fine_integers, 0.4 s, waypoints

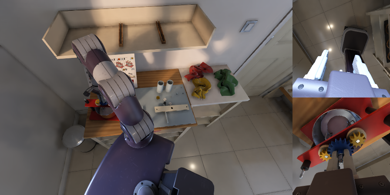R 410 -331 186, -1 21 -98, -100 -1 1, 14. L 261 249 293, 0 0 -100, 0 -100 0, 60. Base. Head -67 58. Camera -31 -64 896, 21 -48 -85, -92 -40 0
41013,-33081,18579,-21241,21052,2309,1443,26101,24910,29267,31412,-2,-34,6000,0,0,0,-11608,10130

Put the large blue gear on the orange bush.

40955,-33086,17821,-21193,20997,2274,0,26104,24918,29263,31411,-2,-32,6000,16,1,1,-11589,10123
